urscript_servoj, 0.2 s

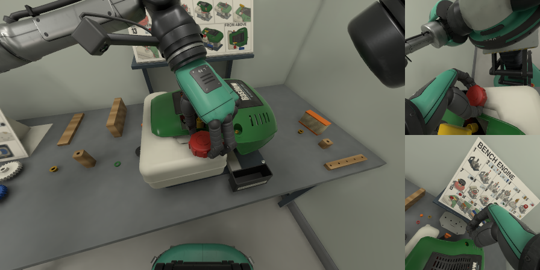R joints 122 4 -64 65 66 -98 46, 581 62 414, 2 1 -100, 98 19 2, 0, tips 15 44 119, 22 47 124, 8 48 124, -10 42 57, -22 41 52. L joints 111 33 -80 107 133 -84 -60, 349 -4 240, 0 0 -100, 74 68 1, 47, tips 15 -11 124, 24 -73 125, 6 -74 125, -10 -43 56, -22 -41 51. Torso joints 169. Base. Head 0 35. Camera 183 0 448, 66 0 -75, 0 -100 0
servoj([2.1282, 0.0755, -1.1089, 1.1371, 1.1584, -1.7086, 0.7982]) # right
rq_move(255) # right
set_thumb([0.015, 0.044, 0.119]) # right
set_index([0.022, 0.047, 0.124]) # right
set_middle([0.008, 0.048, 0.124]) # right
set_ring([-0.010, 0.042, 0.057]) # right
set_little([-0.022, 0.041, 0.052]) # right
servoj([1.9441, 0.5823, -1.3917, 1.8755, 2.3286, -1.4580, -1.0457]) # left
rq_move(129) # left
set_thumb([0.015, -0.011, 0.124]) # left
set_index([0.024, -0.073, 0.125]) # left
set_middle([0.006, -0.074, 0.125]) # left
set_ring([-0.010, -0.043, 0.056]) # left
set_little([-0.022, -0.041, 0.051]) # left
set_torso([0.169])
set_base([0.000, 0.000, 0.0000])
set_head([0.0011, 0.6195])

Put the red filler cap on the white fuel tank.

servoj([2.1283, 0.0753, -1.1089, 1.1358, 1.1585, -1.7082, 0.7972]) # right
set_thumb([0.016, 0.044, 0.119]) # right
set_index([0.023, 0.047, 0.124]) # right
set_middle([0.005, 0.047, 0.123]) # right
set_ring([-0.010, 0.043, 0.056]) # right
set_little([-0.022, 0.042, 0.050]) # right
servoj([1.9422, 0.5819, -1.3934, 1.8743, 2.3271, -1.4581, -1.0481]) # left
rq_move(134) # left
set_thumb([0.015, -0.010, 0.124]) # left
set_index([0.024, -0.074, 0.125]) # left
set_middle([0.006, -0.075, 0.125]) # left
set_ring([-0.011, -0.042, 0.056]) # left
set_base([0.000, 0.000, -0.0001])
set_head([0.0025, 0.6188])
